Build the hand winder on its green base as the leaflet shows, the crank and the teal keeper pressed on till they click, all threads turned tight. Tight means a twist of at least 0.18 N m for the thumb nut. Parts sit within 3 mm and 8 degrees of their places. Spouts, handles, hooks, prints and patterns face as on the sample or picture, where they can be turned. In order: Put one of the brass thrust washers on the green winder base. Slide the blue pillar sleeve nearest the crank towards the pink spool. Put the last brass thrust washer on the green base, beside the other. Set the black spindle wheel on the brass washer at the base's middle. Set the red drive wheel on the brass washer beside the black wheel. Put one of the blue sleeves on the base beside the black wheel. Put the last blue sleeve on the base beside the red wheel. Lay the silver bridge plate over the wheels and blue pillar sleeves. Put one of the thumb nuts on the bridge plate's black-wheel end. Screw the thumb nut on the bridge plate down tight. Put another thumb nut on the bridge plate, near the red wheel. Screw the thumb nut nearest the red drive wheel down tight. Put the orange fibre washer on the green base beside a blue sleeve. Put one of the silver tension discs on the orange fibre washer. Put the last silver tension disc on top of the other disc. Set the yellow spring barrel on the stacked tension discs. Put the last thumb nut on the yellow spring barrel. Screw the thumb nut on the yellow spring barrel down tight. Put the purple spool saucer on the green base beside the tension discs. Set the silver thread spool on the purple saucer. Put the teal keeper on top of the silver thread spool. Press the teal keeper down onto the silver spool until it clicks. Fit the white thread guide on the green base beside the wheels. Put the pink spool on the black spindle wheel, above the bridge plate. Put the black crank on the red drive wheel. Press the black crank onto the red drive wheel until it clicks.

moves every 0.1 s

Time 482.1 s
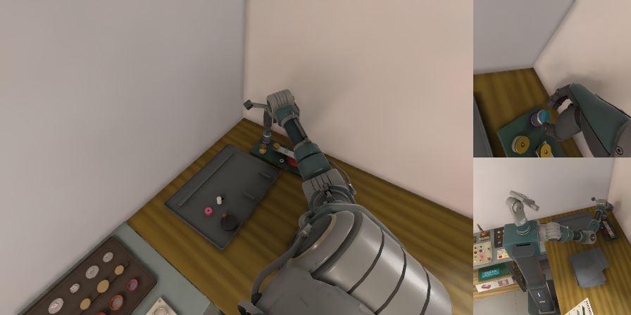C548 R528649417500600500508500600032t515523625i524570625m506570625r490540566l479539559e551611314 E454548

R484479472500495500500t500505499i499499500m500498499
R476490460500493500500t500509498i499496499m500496499r500500498l500500498
R472498453500492500500t500502500i500499500m500499500r500500501l500499500e513515476
R471499452500491500500t500505499i500497500m500497500r500500499l500500499
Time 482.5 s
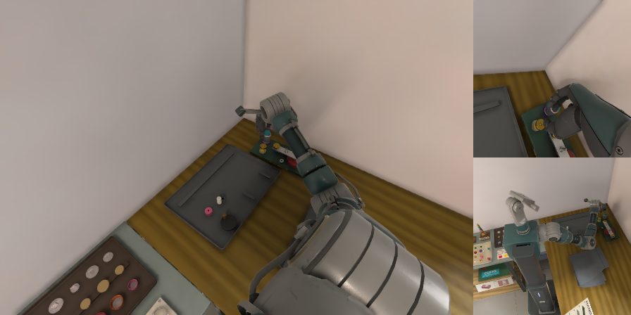C548 R518643401500600501497499600023t515529624i524567625m506567625r490540565l479539559e556616307 E454548

R471501452499491500500t499497501i500500501m500500501r500500501l500500501
R471501452499491500500
R471501452499491500500r500500501
R471500452500492500500
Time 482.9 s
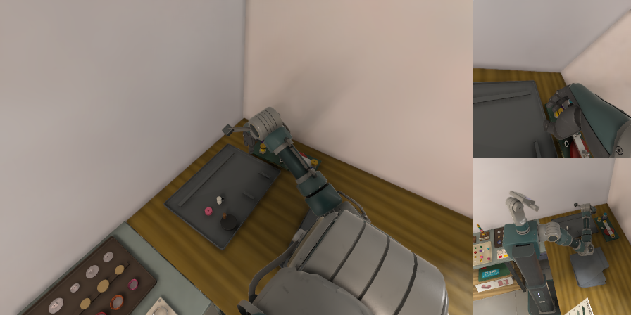C548 R506643382500600500484500599025t515527624i523567626m506567626r490540566l479539559e559621297 E454548

R471500453500492500500
R471500453499491501500
R472500453499491500500
R472501453499491500500
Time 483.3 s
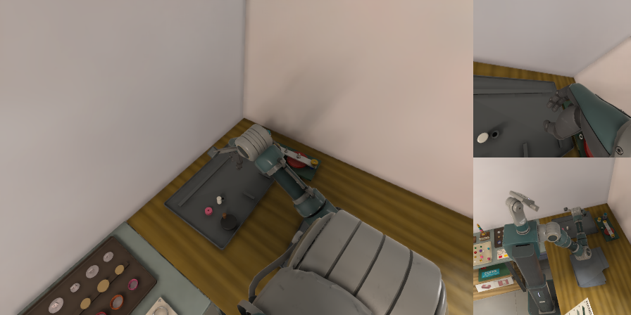C548 R495643362500600500473500596025t515527624i523567626m506567626r490540566l479539559e559625289 E454548

R474502455500492500500
R476503459500493500500
R480504466500494500500
R484505473499495500500
